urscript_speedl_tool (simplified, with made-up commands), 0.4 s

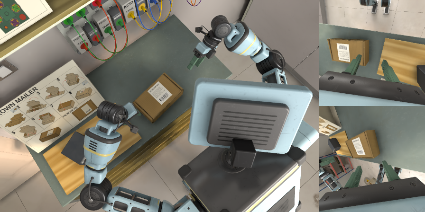R 117 983 497, -46 78 -42, 58 62 52, 60. L -161 982 249, 22 97 14, -81 26 -53, 60. Base. Camera 1165, -4 95 29, 100 4 0

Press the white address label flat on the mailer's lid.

halt
